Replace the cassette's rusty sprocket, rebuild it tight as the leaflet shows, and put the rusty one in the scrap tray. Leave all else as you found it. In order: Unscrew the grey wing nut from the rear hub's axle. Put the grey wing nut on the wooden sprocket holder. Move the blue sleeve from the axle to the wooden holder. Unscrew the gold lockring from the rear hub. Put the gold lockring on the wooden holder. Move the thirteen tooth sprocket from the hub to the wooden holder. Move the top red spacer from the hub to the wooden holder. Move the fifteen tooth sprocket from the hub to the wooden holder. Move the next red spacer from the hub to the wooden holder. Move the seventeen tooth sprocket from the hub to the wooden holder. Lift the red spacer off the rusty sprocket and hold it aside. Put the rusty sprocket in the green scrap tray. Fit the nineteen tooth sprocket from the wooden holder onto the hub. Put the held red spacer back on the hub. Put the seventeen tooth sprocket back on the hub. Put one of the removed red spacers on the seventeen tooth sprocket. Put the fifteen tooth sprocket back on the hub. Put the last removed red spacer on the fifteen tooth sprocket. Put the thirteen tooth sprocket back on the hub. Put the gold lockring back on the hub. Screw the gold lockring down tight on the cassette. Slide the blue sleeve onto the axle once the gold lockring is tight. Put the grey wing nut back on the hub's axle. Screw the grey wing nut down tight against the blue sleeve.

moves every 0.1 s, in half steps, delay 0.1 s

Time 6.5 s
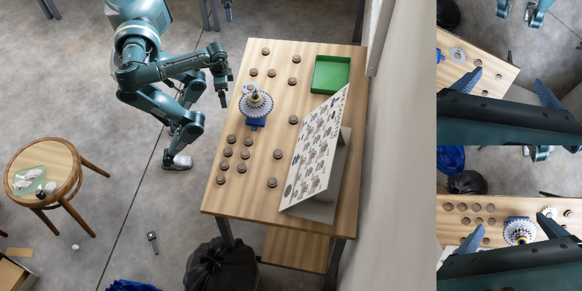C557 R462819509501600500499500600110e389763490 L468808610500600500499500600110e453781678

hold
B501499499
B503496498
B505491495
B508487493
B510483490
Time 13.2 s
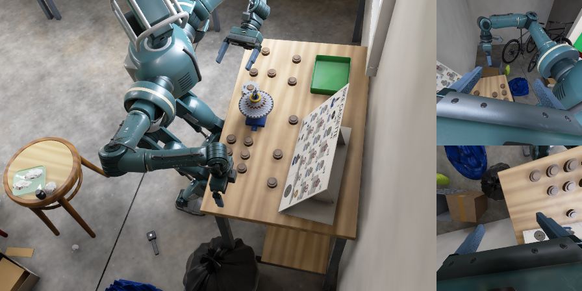C557 R462819409500600500527500596110e387763411 L472776503452536420421522558110e493768621

L519578595523542429500
L528570596525540436500
L535560597526538441500
L541550594528534448500
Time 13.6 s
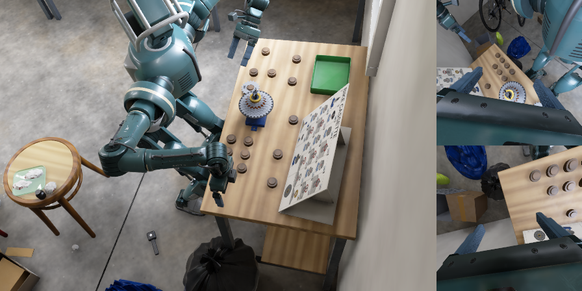C557 R462819409501600500527500596110e387763411 L476793524459571443464544582110e490768629

L543542590530530455500
L541532586530528460500
L539524582530524465500
L536516574528520471500
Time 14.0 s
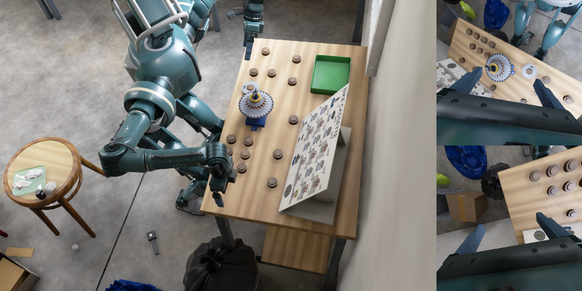C557 R462819409501600500527500596110e387763411 L485802544478592469501532595110e486769634

L533510567526518477500
L527506560522514482500
L521502550520512485500
L519500541517510488500
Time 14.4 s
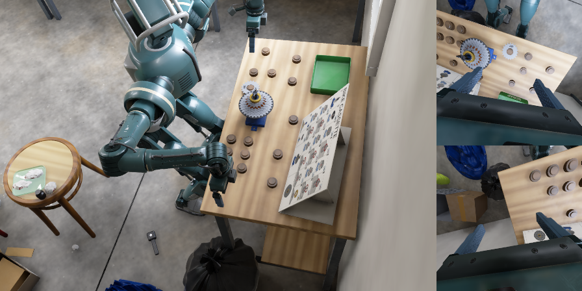C557 R462819409500600500527500596110e387763411 L493805561494599491520510598110e483769638

L514500531512506492500
L508500522509504495500
L506500512
hold
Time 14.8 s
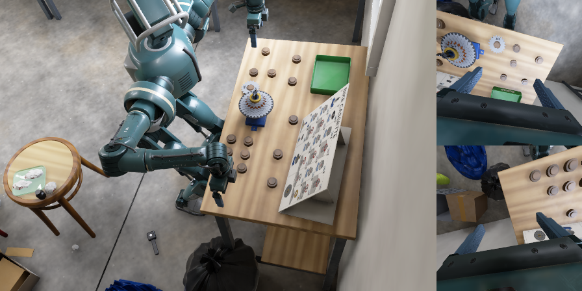C557 R462819409500600500527500596110e387763411 L496805567499600499525501597110e482769639

L500500500
hold
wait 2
R501500498
R505504497498498496500
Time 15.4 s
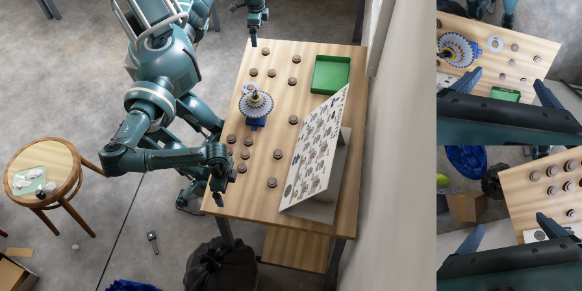C557 R462819409500600500527500596110e387763411 L496805567500600500525500597110e483769639

R509508495499496492500
R513512490497494488500e490510497
R520514488495492483500e488512496
R526514487495488478500e485522493
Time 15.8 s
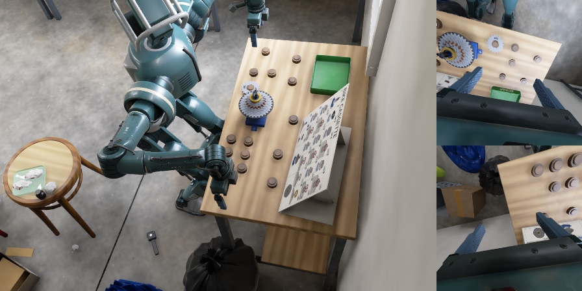C557 R464821407508600498524501597110e385765410 L496805567500600500525500597110e483769639

R532518485494486475500e483528492
R540518485492484471500e483532492
R544516489489480468500e482536491
R551514494487476464500e482540491
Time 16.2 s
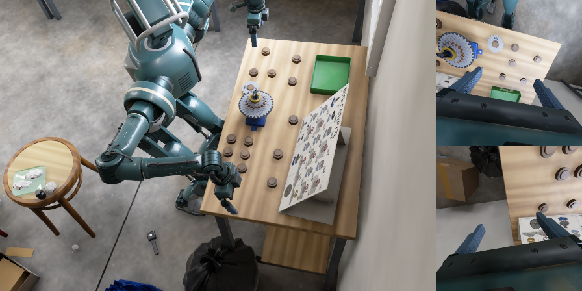C557 R473825404531595494511503599110e381772408 L496805567500600500525500597110e483769639

R560510502487472459500e485546490
R567504509485470455500e486550492
R572494522480466451500
R577482538478462447500
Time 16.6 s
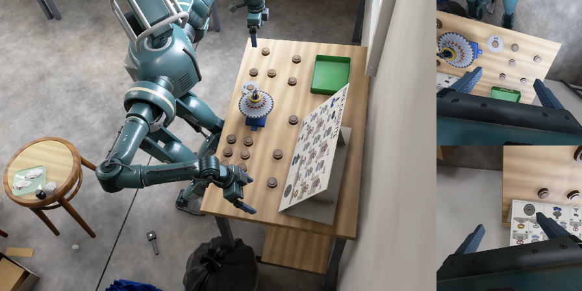C557 R487826406561579494490515598110e379783406 L496805567500600500525500597110e483769639

R580468551475458442500
R581444556463454437500
R577416554445454431500e515560494 Le499500502
R567394553432456425500e521548496
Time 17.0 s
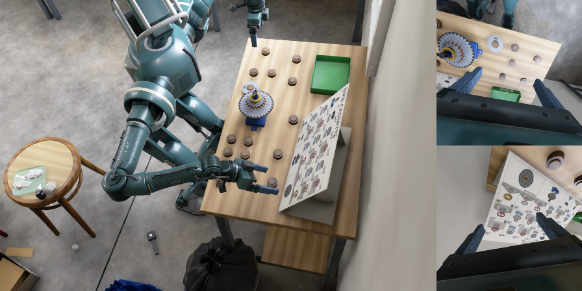C557 R503817416588548502474544586110e379793405 L496805567500600500525500597110e483769639

R552378569423454423500e525540497
R533376585418458423500e528530497
R514374598415462420500
R492380616414462419500
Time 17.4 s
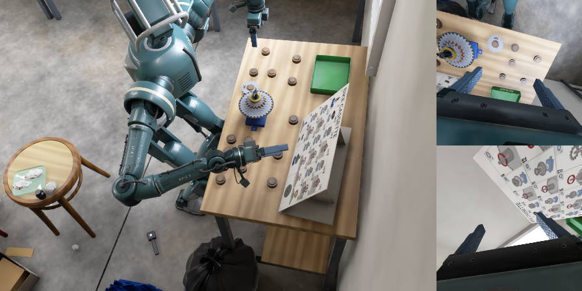C557 R512791432598498520495593536110e385802404 L496805567500600500525500597110e483769639

R471396627415462420500
R453416636415462417500
R437442644416462416500e542500498
R423470646416460416500e542490498
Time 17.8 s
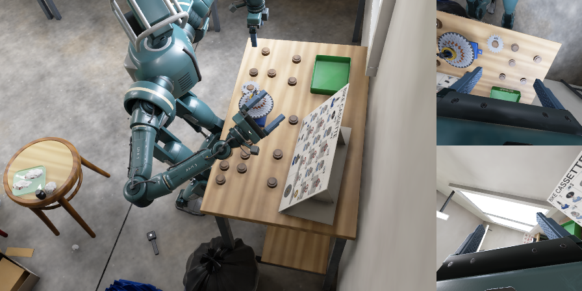C557 R505770461575468558551583480110e394805404 L496805567500600500525500597110e482769639

R413496635416460416500e541488500
R410526623418458417500e543484501
R411552606420454421500e543476501
R416574584420452424500e542472502
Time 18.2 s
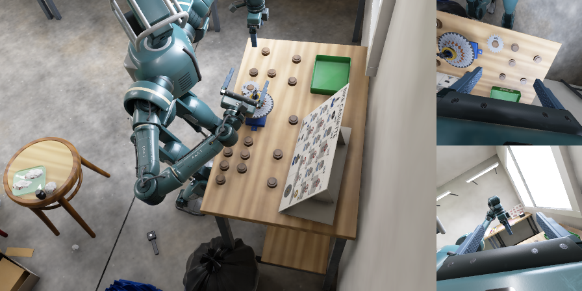C557 R483774493528488595596507473110e406801404 L496805567500600500525500597110e483769639

R425588556422452428500e540466504
R436596529425452433500e533464506
R449600506428452440500e532464508
R464596484428452446500e529458508
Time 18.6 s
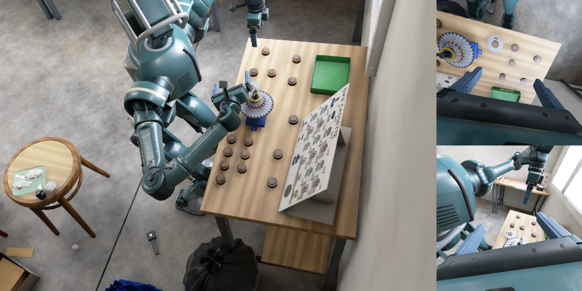C557 R471792501501532595590458513110e411795405 L496805567500600500525500597110e482769639

R477588464430454452500e524454509
R487574449434458461500e520454511
R494560439436462467500e514458508
R502548433438464472500e514462508
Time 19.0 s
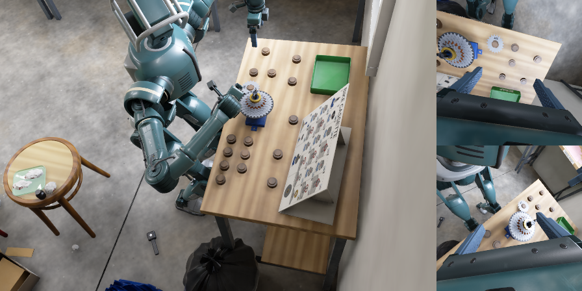C557 R466810492492576565560452564110e416786407 L496805567500600500525500597110e483769639

R506534431445468476500e511466509
R508522432451474481500e505466509
R508514438456478485500e505470509
R509506443460482489500e505472509
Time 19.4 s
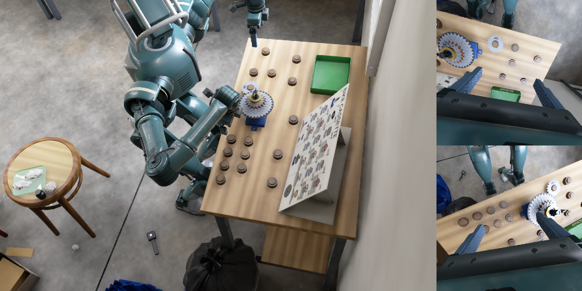C557 R467817477495596528536476590110e418778409 L496805567500600500525500597110e482769639

R509500451466486491500e504476508
R507496459474488494500e502482507
R505496471480492497500e502486504
R502496481487496497500
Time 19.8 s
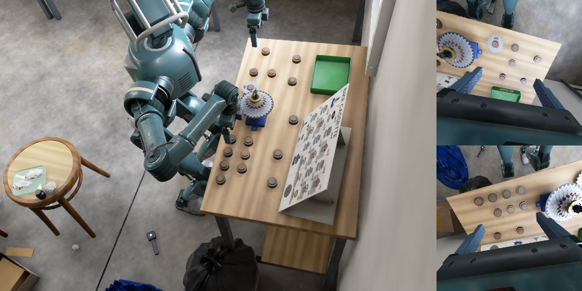C557 R469816467499600505525496597110e419773410 L496805567500600500525500597110e483769639

R499498492493498499500
R500500497
hold
hold
R510504523500500500460 L500508503501500498460
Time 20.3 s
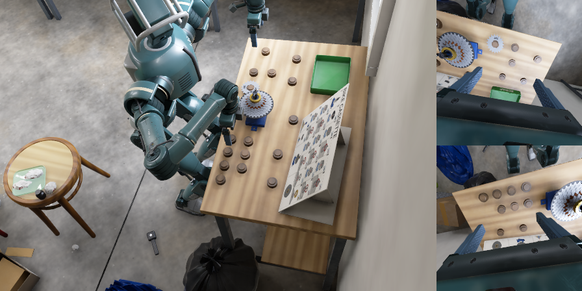C557 R469816465500600500524500597110e419772411 L496805567500600500525500597110e483769639

R521508547500500500460 L502518507501500498460
R532510572500500500460 L503530512500500500460
R540512588500506500460e577472551 L503536515500500500460
R541512596501540498468e579464565 L504540518500500500460
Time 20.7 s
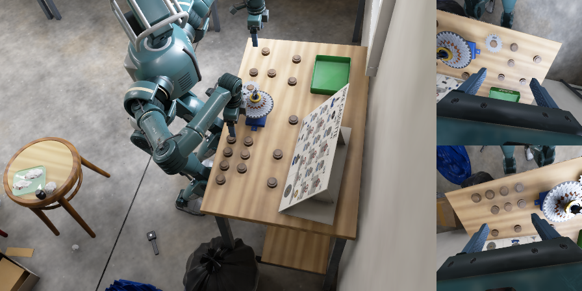C557 R475818477500600500524500597081e433768418 L497810569500600500525500597084e482772641

R543512598501576498500e575466572 L504544518500500500460
R543514598500594500500e570466579 L503540515500500500461
R542514595500598500500e563468585 L504536514
R537512585500596497500e549472580 L503530512
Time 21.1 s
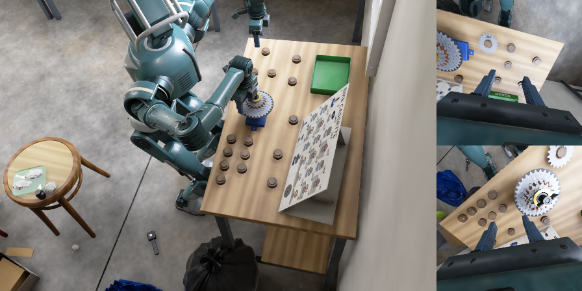C557 R483820496499600500566501576054e446762431 L497818572500600500525500597052e480776644

R532510572500596497500e535476571 L500524510
R523506551501598498500e521476555 L501516506
R515504532501590498500e509478537 L502510504
R509500515501556498500e501486518
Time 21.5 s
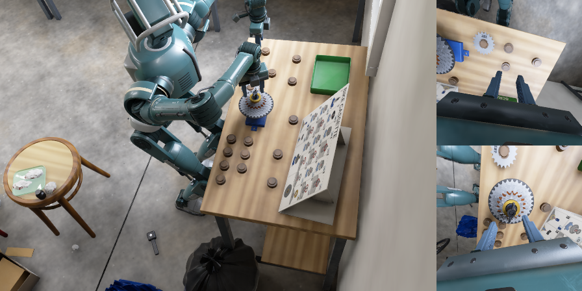C557 R490823512500600499599500513054e454756447 L497823575500600500525500597031e479779647

hold
R500500500 L500500500
R500500500500500500500
hold
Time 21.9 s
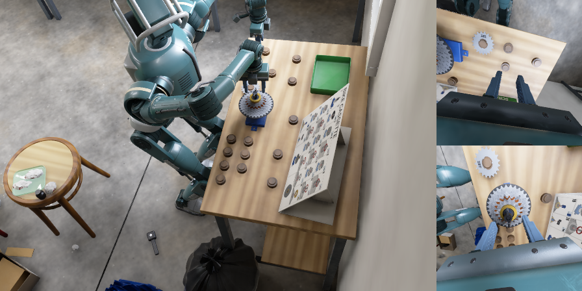C557 R491823514500600500599500488054e454755449 L498824575500600500525500597031e479779647

hold
R498510503
R498520506500502500500
R496522505
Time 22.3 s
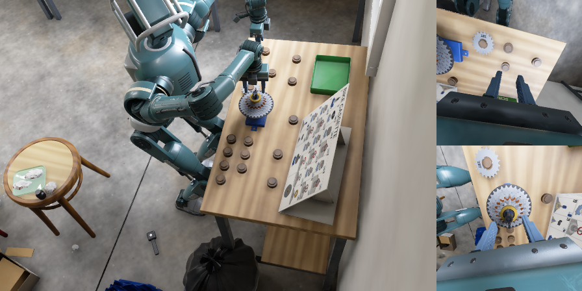C557 R490824514500600500599500488054e455755449 L498824575500600500525500597031e479779647

R493518502500502500500
R488510503
R485504506
R487500520
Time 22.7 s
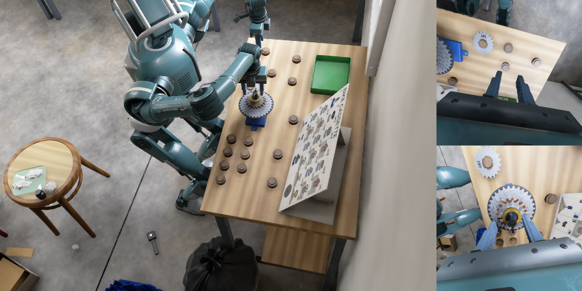C557 R489828515500600500599500486054e455756450 L498824575500600500525500597031e479779647

R490498535
R484498533
R473500522
R465500505
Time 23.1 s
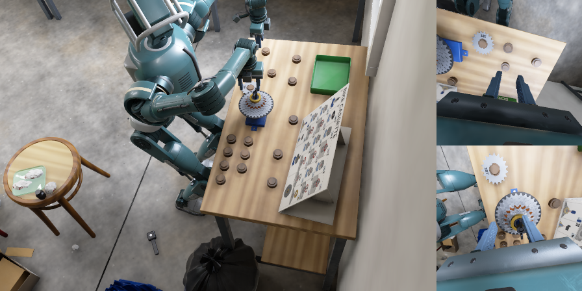C557 R485827521500600500599500486055e457755454 L498824575500600500525500597031e479779647

R458500498
R465500480e480490477
R477500464e478492467
R492500455
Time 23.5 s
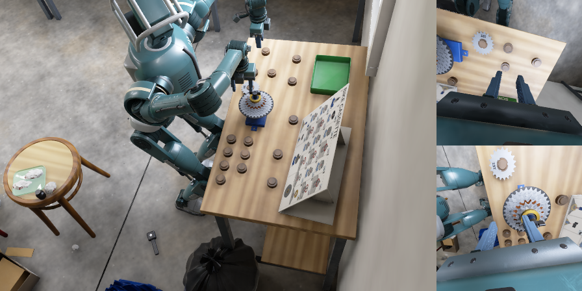C557 R478827519501600500599499486054e454753451 L498824575500600500525500597031e479779647

R503500454
R517502462
R529500477
R536500493
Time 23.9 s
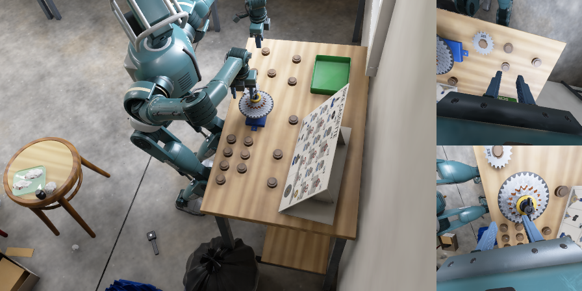C557 R480828510500600500599500487054e450754444 L498824575500600500525500597031e479779647

R537500504
R532500520
R523500536
R510500546
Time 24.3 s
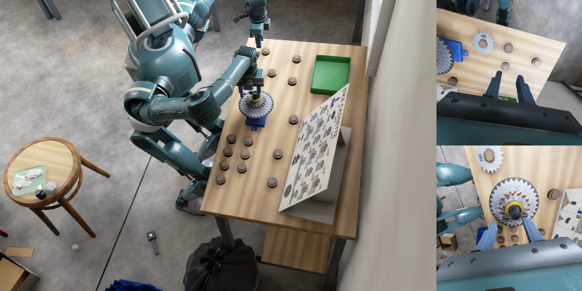C557 R487827512500600500599500486054e453756446 L498824575500600500525500597031e479779647

R498500547
R483500538
R471500523e497486513
R464500507
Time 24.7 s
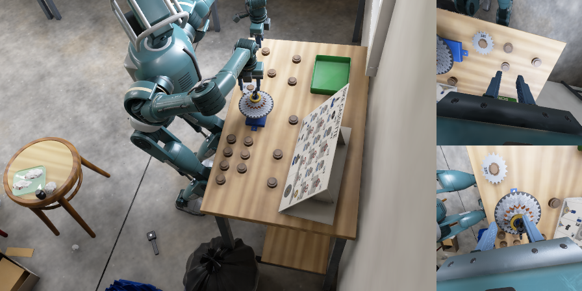C557 R485828521500600500599500486054e457755454 L498824575500600500525500597031e479779647

R463500496
R468500480
R477500464
R489500456
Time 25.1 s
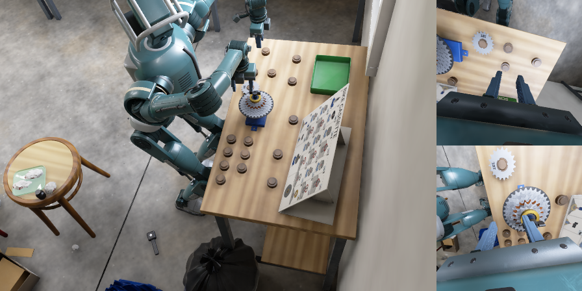C557 R478827519500600500599500486054e454753451 L498824575500600500525500597031e479779647

R502500456
R517500462
R530500475
R537500491
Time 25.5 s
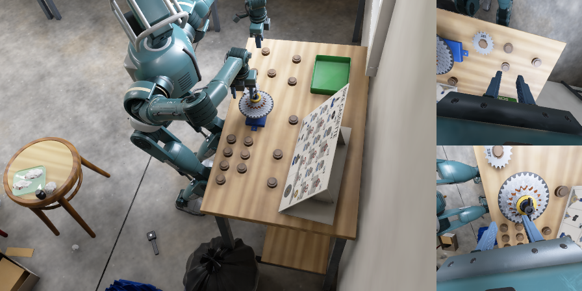C557 R480827510500600500599500487054e451754444 L498824575500600500525500597031e479779647

R537502504
R531502522
R523500536e519496538
R511500544e516492541
